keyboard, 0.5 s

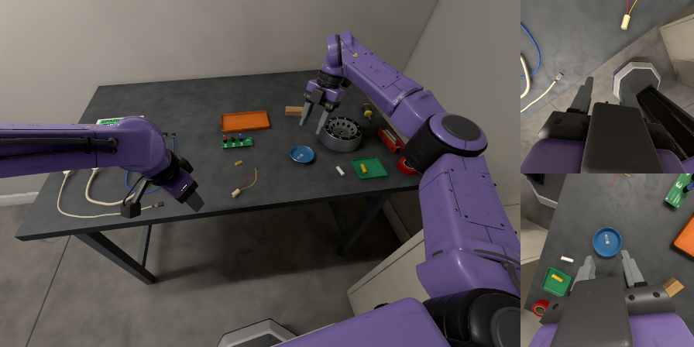R 158 448 557, -21 95 -23, -73 0 68, 50. L -168 453 295, 12 98 14, 80 -1 -60, 50. Camera 567, 0 77 63, 100 0 0

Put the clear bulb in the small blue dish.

esc
